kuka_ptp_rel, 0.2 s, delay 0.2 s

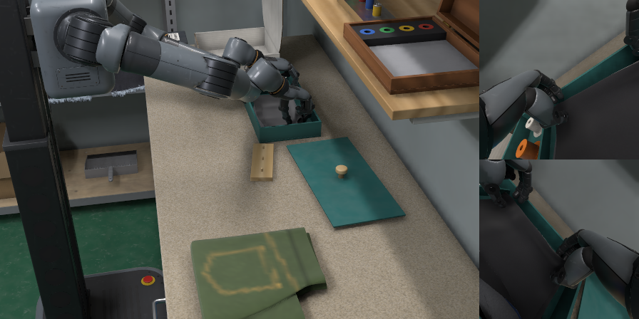R joints 68 22 -96 73 27 -44 85, 648 75 842, 9 3 -100, 95 29 10, 30, tips 17 24 123, 26 70 124, 6 70 125, -13 40 67. L joints 20 44 -42 87 -5 -39 67, 669 266 847, 32 3 -95, -94 -7 -32, 27, tips 17 -25 123, 25 -68 124, 6 -68 124, -13 -41 67. Torso joints 707. Base. Camera 152 -1648 1805, 15 84 -53, 98 -20 -3

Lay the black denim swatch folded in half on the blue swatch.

R: PTP_REL {A1 1.87, A2 1.94, A3 1.24, A4 3.12, A5 1.17, A6 -1.64, A7 -0.62}
R: GRIP(30.0)
L: PTP_REL {A1 1.36, A2 3.16, A3 -1.27, A4 3.82, A5 8.66, A6 -3.91, A7 -3.72}
L: GRIP(19.4)
L: SET_thumb({thumb_x 0.0, thumb_y 0.5, thumb_z 0.0})
L: SET_index({index_x -0.1, index_y -1.1, index_z -0.2})
L: SET_middle({middle_x 0.0, middle_y 1.2, middle_z 0.0})
L: SET_ring({ring_x 0.1, ring_y 0.9, ring_z 0.4})
